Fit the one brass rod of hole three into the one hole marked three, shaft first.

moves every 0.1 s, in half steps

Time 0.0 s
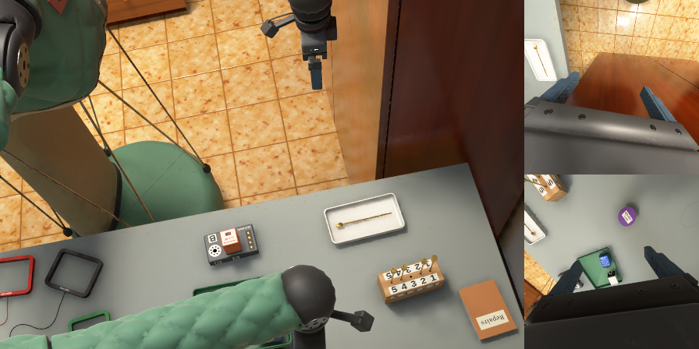C562 R489772315500600500501500400110e371682283 L496767454500600500499500600110e482717579

R493494501e522480506 L497498501500500500460
Re519466507 L495500496500500500460
R494494499 L492502489500500500460
L485510471500500500460
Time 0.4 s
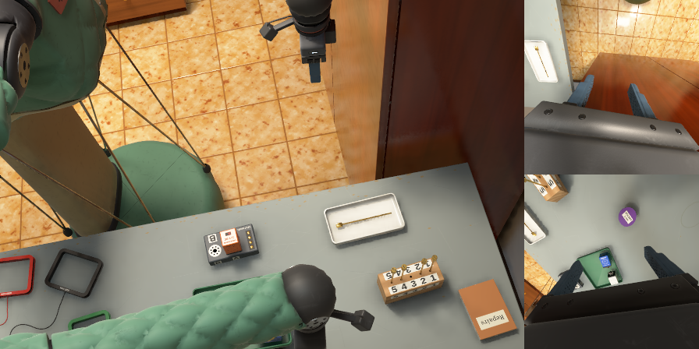C562 R489772315500600500501500400110e371680284 L495767452500600500499500600052e483717578

L481516448500498500476
L479526423499496497500
L485536402500494496500
L497542392500494491500
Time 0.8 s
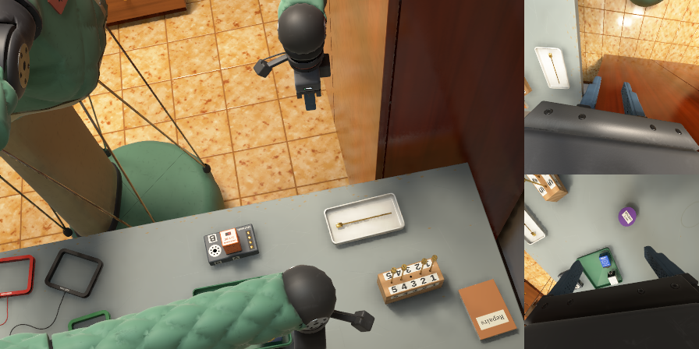C562 R489773315500600500501500400110e371680284 L492775433502600501496499600038e486721563

L507546385500492482500
L518548389501490476500
L528550391501490474500
L535552397501492471500
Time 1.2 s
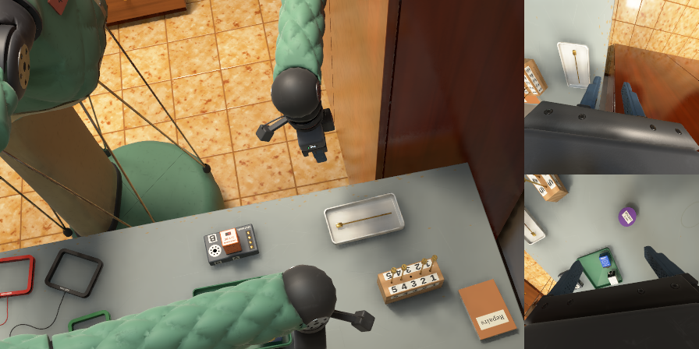C562 R489772315500600500501500400110e371680284 L497786409518598503489499599038e488723537

L539558397501492470500
L542558409504490469500e483522380
L540560422504490469500
L533558441503492470500
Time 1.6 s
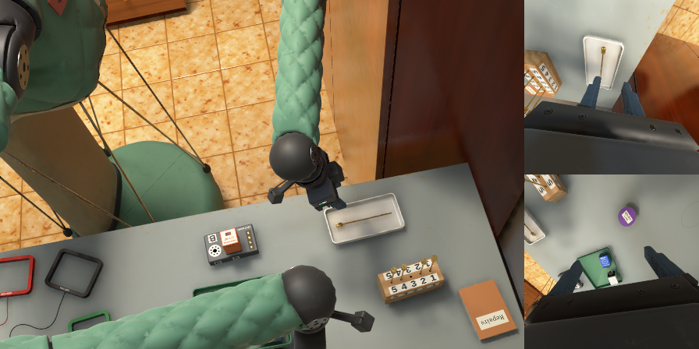C562 R489773315500600500501500400110e371680284 L505800390538592508482499598038e485726513

L526552459502496477500
L516538481501498485500
L507526495
L500514500
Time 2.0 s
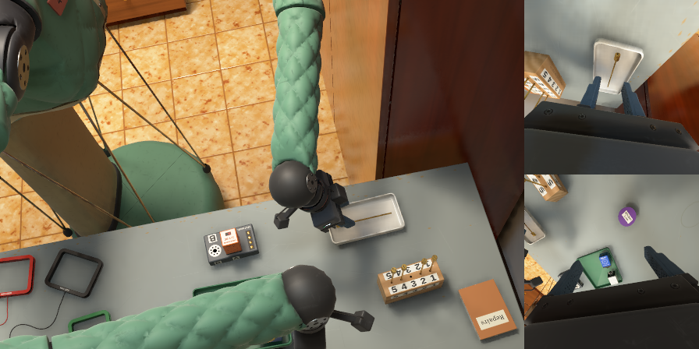C562 R489772315500600500501500400110e371680284 L508808385546588509480500598038e482729504

L499504502
hold
hold
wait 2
R493494501
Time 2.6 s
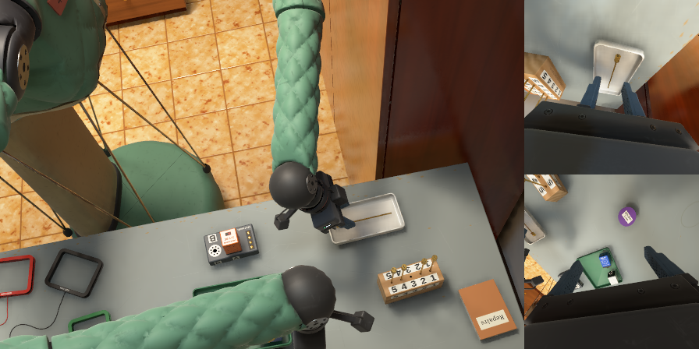C562 R489772315500600500501500400110e371680284 L509808385546588509480500598038e482729504

L497494505
hold
L496494503
hold
hold
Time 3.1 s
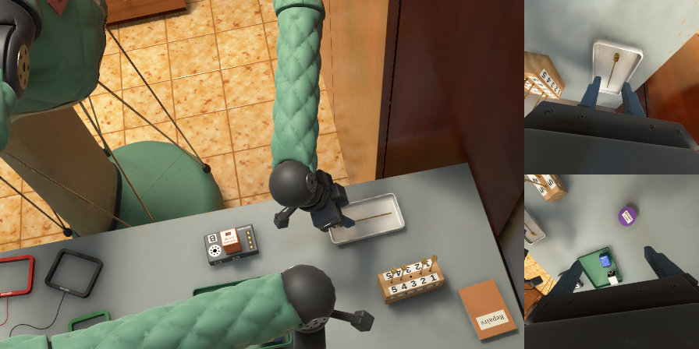C562 R489772315500600500501500400110e371680284 L508808386546588509480500598038e482729504

L499504502501500498490
L501514503
L503524504
L503530504500498500500
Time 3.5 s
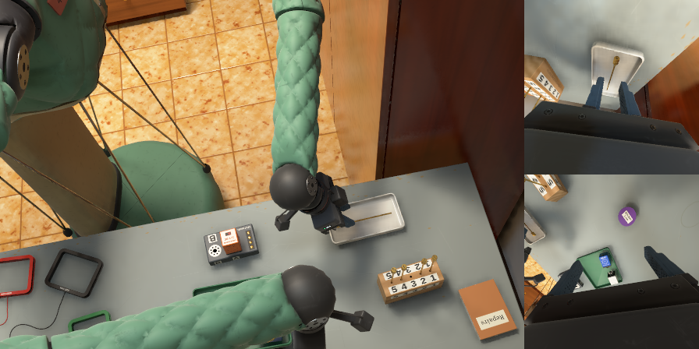C562 R489772315500600500501500400110e371680284 L509810386547588510480500598028e481731504

L501532503
L498530504
L496522503
L497516501
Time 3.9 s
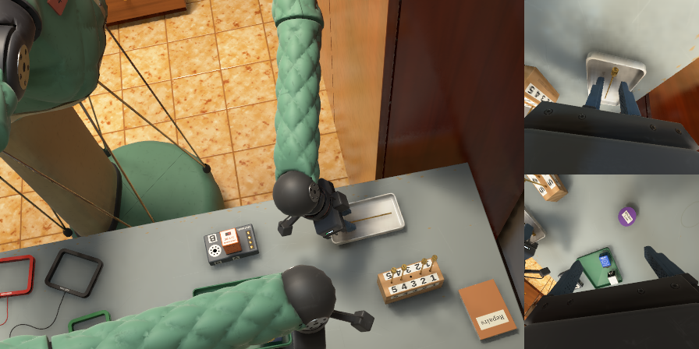C562 R489772315500600500501500400110e371680284 L509818386546588510479500598028e480734503

L499508502
L499504502
hold
hold
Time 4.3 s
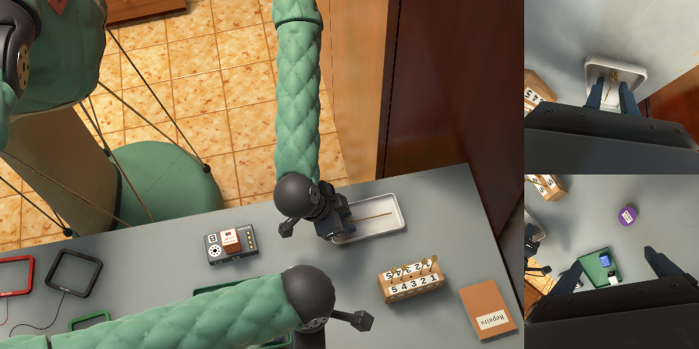C562 R489772315500600500501500400110e371680284 L509820386546588510479500598028e480735502

L497498501
L497496501
hold
hold
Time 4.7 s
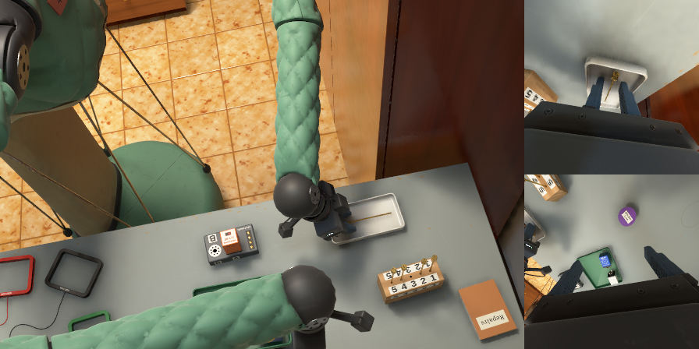C562 R489772315500600500501500400110e371680284 L509820386546588510479500598028e480735502

hold
hold
hold
L497496501
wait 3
L496496503500498500472
hold
hold
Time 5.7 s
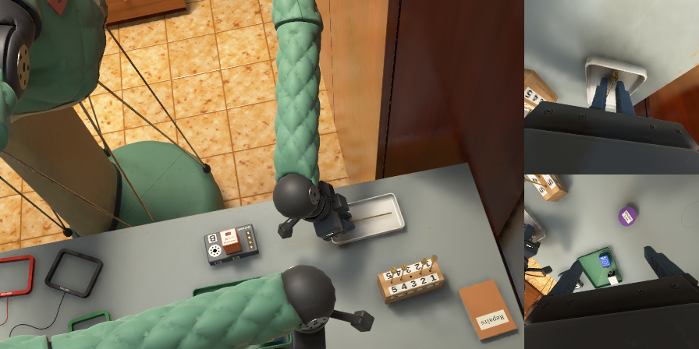C562 R489772315500600500501500400110e371680284 L509820386546588510478500598005e480735502

hold
hold
hold
L499486502e495508493
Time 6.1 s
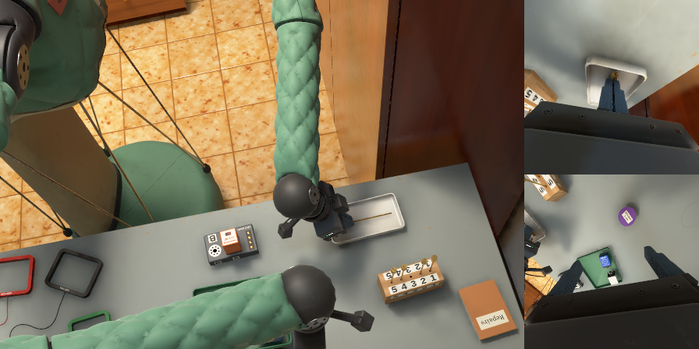C562 R489772315500600500501500400110e371680284 L509820386546588510478500598001e480735502

L499472502
L499450502
L500428500496498498500
L505406498488490497500
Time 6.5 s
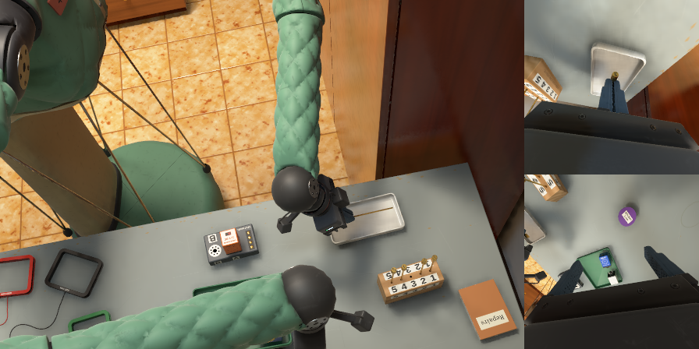C562 R489772315500600500501500400110e371680284 L509810386547588510478501598001e481730504

L510396494479480497500e508476511
L514400489466470497500e506494521
L516416486454464498500e503514526
L519432483447464499500e499530529
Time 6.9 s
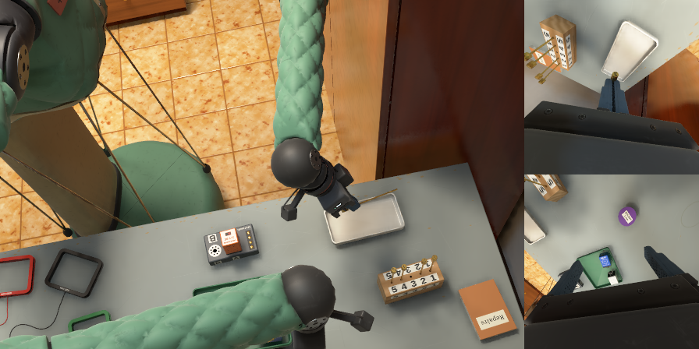C562 R489772315500600500501500400110e371680284 L512790383547588498459523588002e484727510

L519446480446464501500
L521456479445464504500
L521462479445466509500
L524468478446466511500
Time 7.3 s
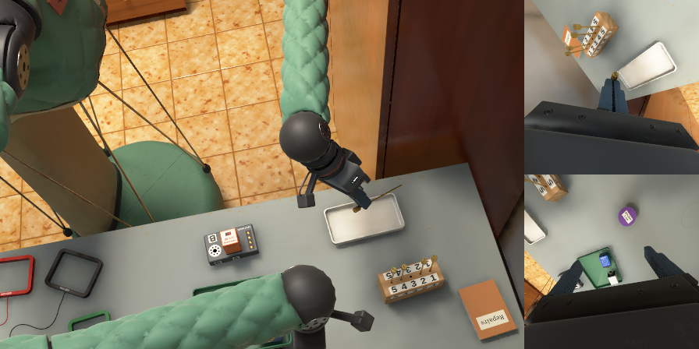C562 R489772315500600500501500400110e371680284 L517781379547586479440549564002e483736518

L522474477447468512500
L522480477447468517500
L523484476446468520500
L524488474447470521500e464582491
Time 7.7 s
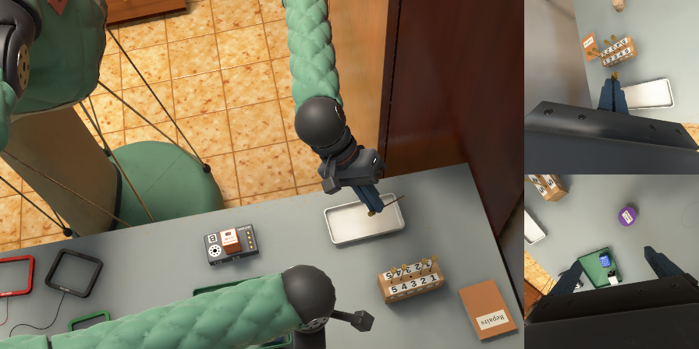C562 R489772315500600500501500400110e371680284 L523776373544578456420557520002e479750522

L524490474448472524500
L522494473447474527500
L522496473448476530500
L520500472451478532500
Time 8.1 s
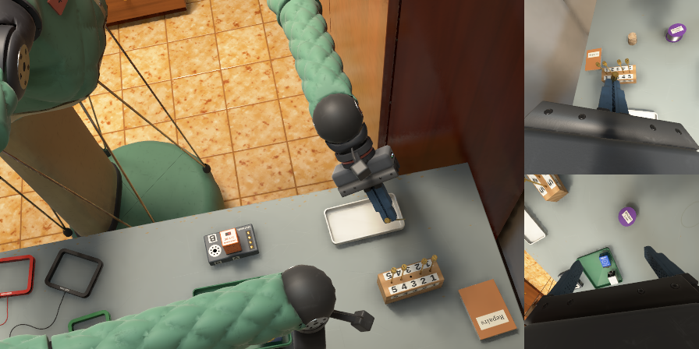C562 R489772315500600500501500400110e371680284 L528775367540566437409539485002e471766520

L519502469453480533500
L519506469456482532500
L518508471465486527500
L518514468474490521500
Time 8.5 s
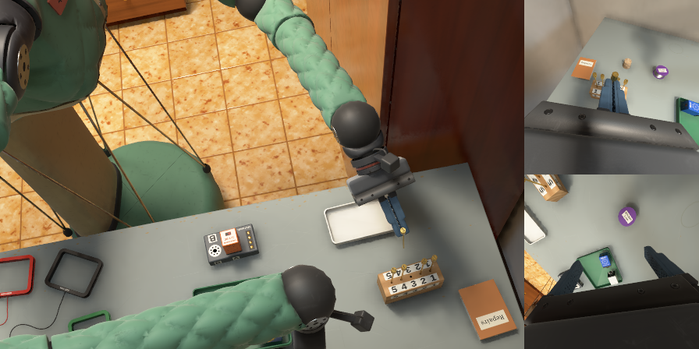C562 R489772315500600500501500400110e371680284 L533777360534554423407509465002e462777514

L516518468483494512500
L511516477490498506500
L505510485
hold
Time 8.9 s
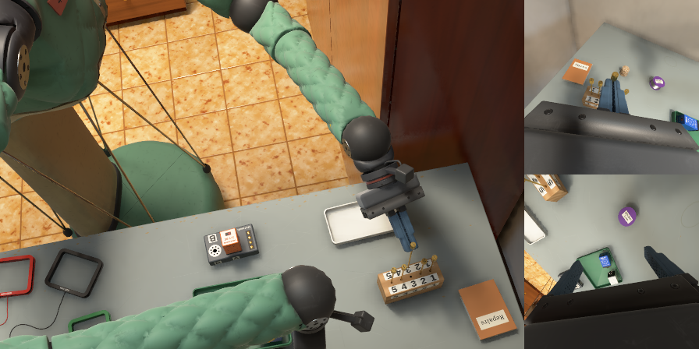C562 R489772315500600500501500400110e371680284 L536781355533549419407500462002e459779509

hold
hold
L499498497
L502500492
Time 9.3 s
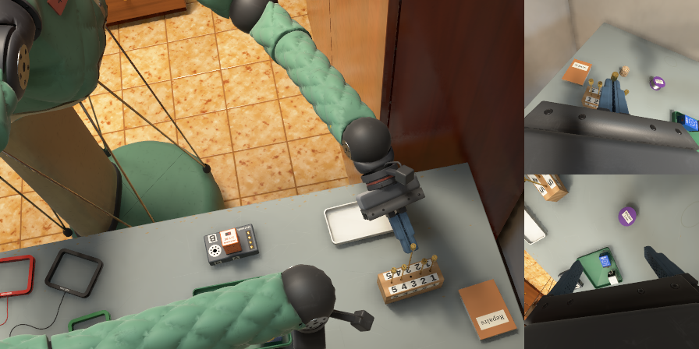C562 R489772315500600500501500400110e371680284 L536781354533549419407500462002e459779508

L503504486
L503506484
L503506486
L502506492501498498500
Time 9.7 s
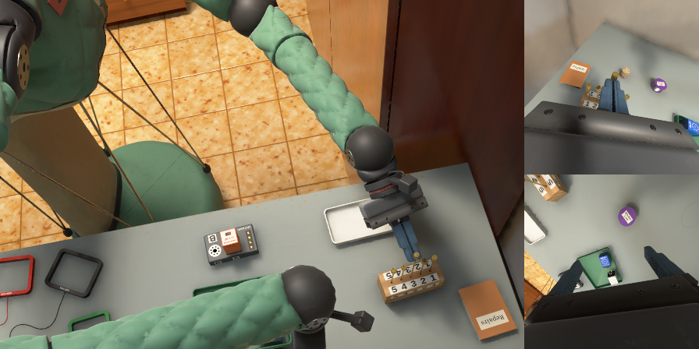C562 R489772315500600500501500400110e371680284 L537783350533549419407500462002e459778505

L501504498
L499502502
hold
L497498501
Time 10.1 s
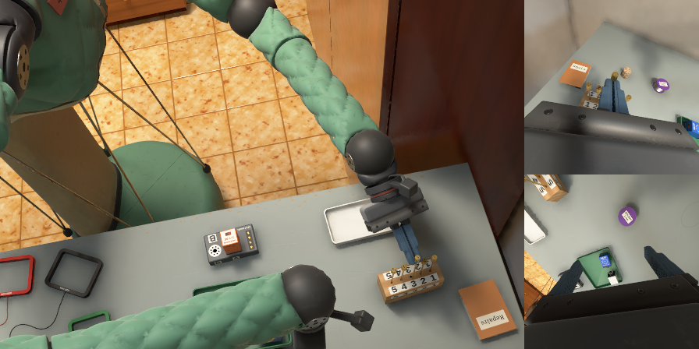C562 R489772315500600500501500400110e371680284 L538785350534550420408501462002e459778504

hold
hold
hold
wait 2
L497494505
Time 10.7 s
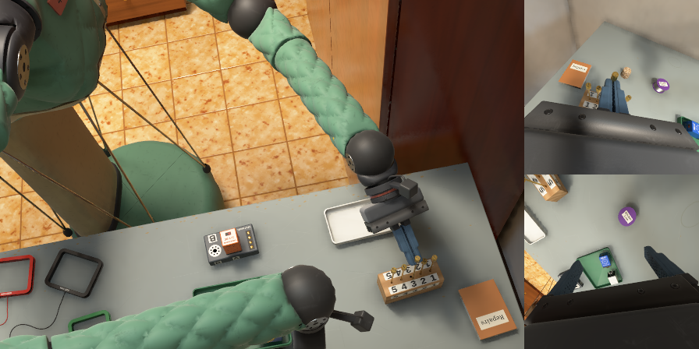C562 R489772315500600500501500400110e371680284 L538785349534550420408501462002e459778504

L496492509
L495492511
L494494508
hold
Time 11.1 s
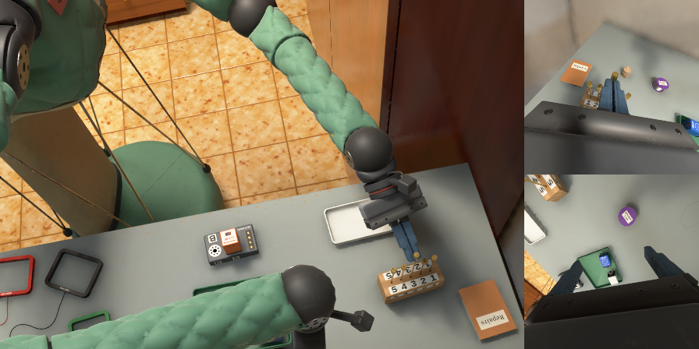C562 R489772315500600500501500400110e371680284 L537784351534550420408501462002e459778505

L496496503
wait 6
L497498501
L497500501
L496500503
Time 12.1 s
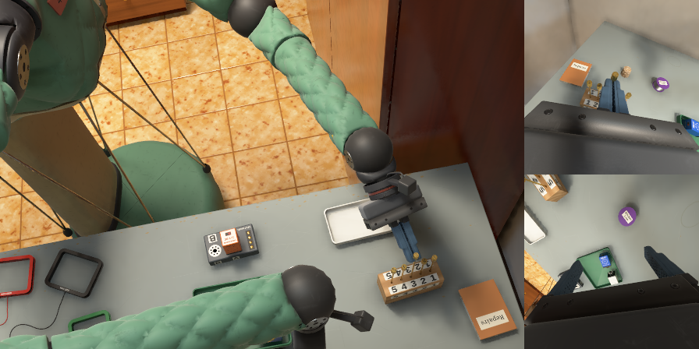C562 R489772315500600500501500400110e371680284 L537785351534550420408501462002e459778505

L496500503
L496500503
L497500501
L497500501
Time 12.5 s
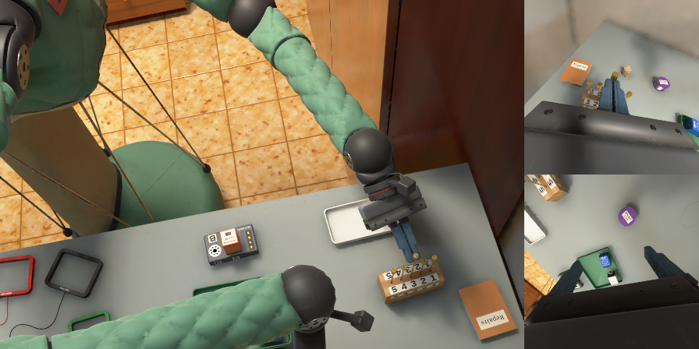C562 R489772315500600500501500400110e371680284 L537786351534550420408501462002e458779505

hold
L498498504
hold
hold
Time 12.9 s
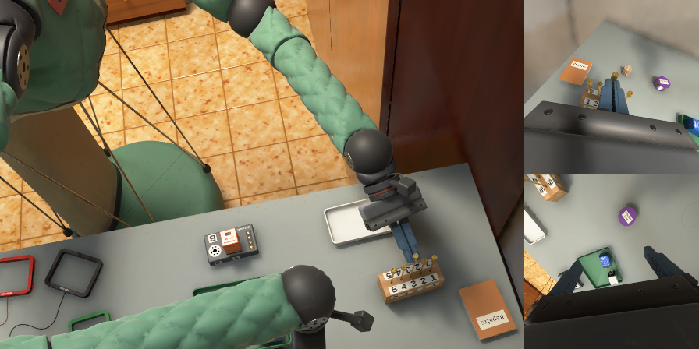C562 R489772315500600500501500400110e371680284 L537786351534550420408501462002e458779505

hold
L497498501
L497504501
L496512503
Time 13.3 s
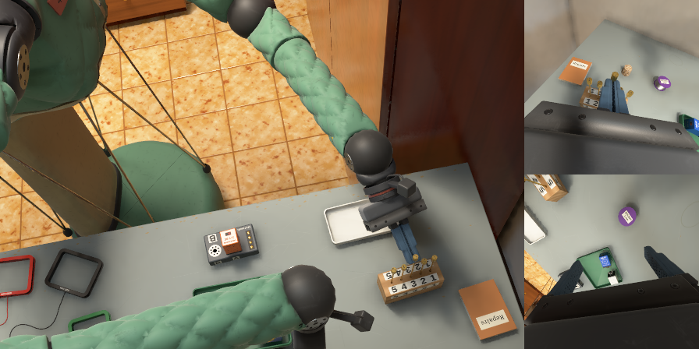C562 R489772315500600500501500400110e371680284 L537787351534550420408501462002e458779505

L496518503
L496520503
L497520501
L497520501
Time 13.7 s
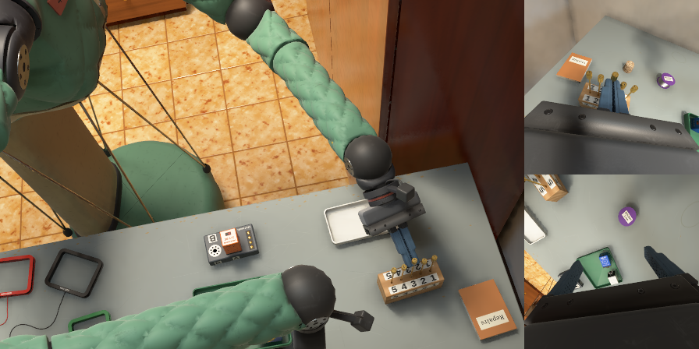C562 R489772315500600500501500400110e371680284 L537793351534550420408501462002e457781505

L496518503
L496514503
L496510503
L497504501
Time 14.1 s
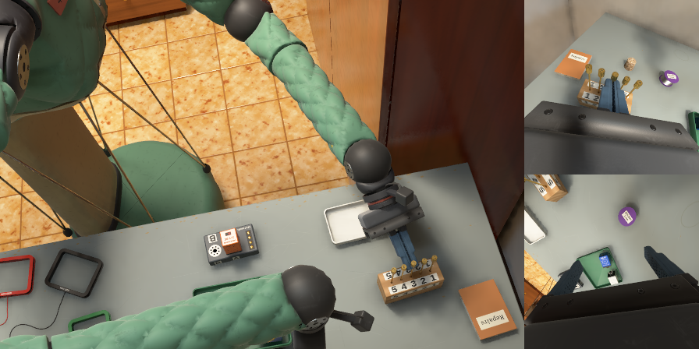C562 R489772315500600500501500400110e371680284 L537796351534549420408501462002e456782505

L496502503
hold
hold
hold
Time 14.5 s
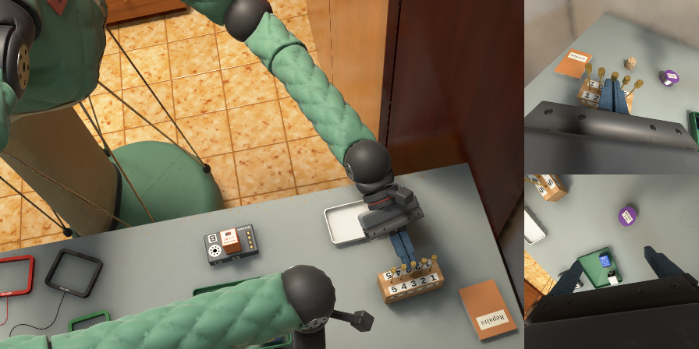C562 R489772315500600500501500400110e371680284 L537796351534549420408501461002e456782505

L497498501502500501510
L497498501502500501508
hold
hold
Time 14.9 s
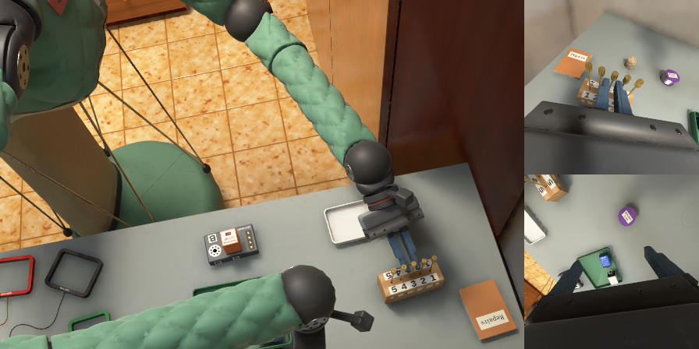C562 R489772315500600500501500400110e371680284 L537797351534550420408501461010e456782505

hold
hold
L497494505
L495494511
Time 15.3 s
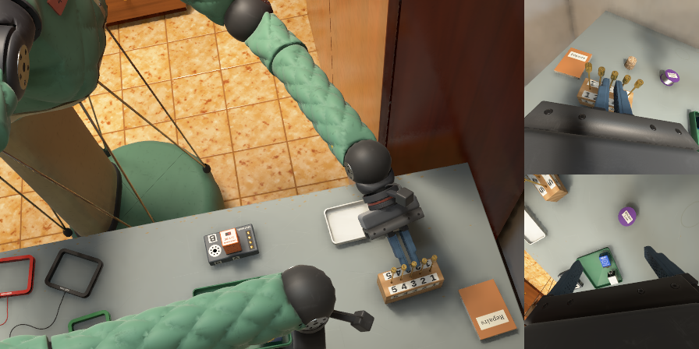C562 R489772315500600500501500400110e371680284 L537796351534550420408501461010e456782505

L490494520
L486494529
L481488540
L477480551
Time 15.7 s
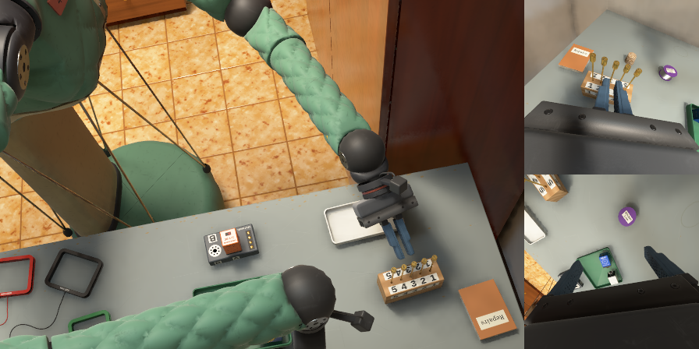C562 R489772315500600500501500400110e371680284 L534795358534550420408501461010e455785511

L476472550
L478470545
L484472532
L490478520
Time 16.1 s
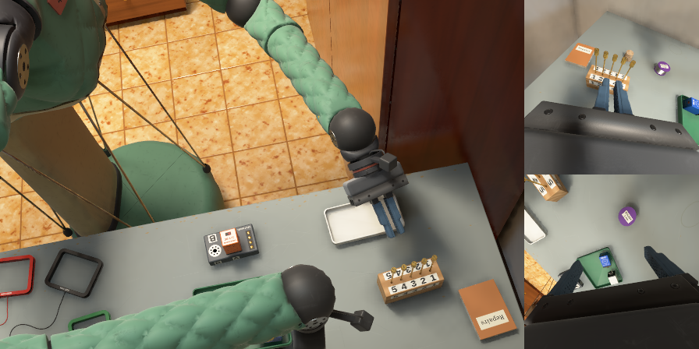C562 R489772315500600500501500400110e371680284 L531791366534550420408501461010e455787520

L495484511
hold
hold
hold
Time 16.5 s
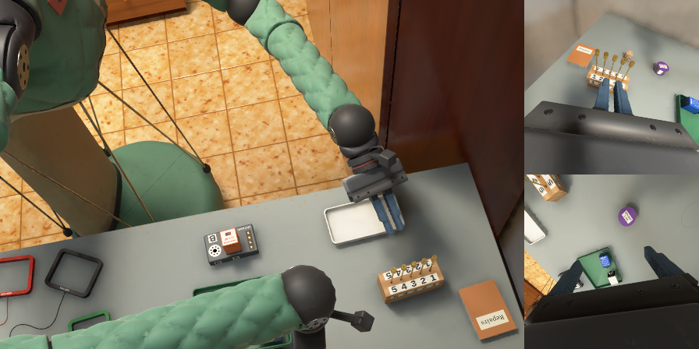C562 R489772315500600500501500400110e371680284 L530789367534550420408501461010e455787521

hold
hold
hold
hold
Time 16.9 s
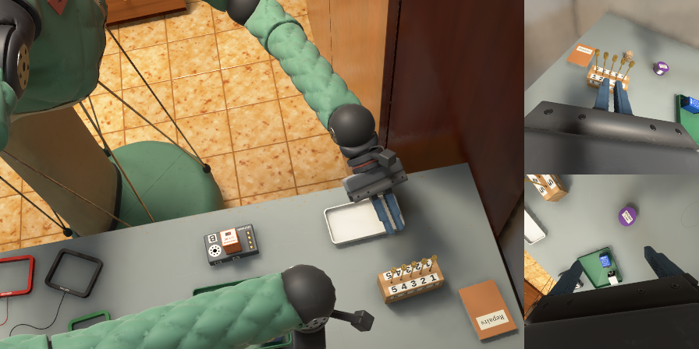C562 R489772315500600500501500400110e371680284 L530789367534550420408501461010e455787522

hold
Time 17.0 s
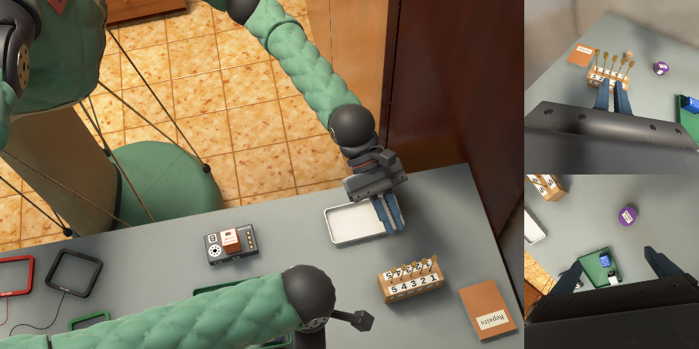C562 R489772315500600500501500400110e371680284 L530789367534550420408501461010e455787522

hold
hold
L496496503
done
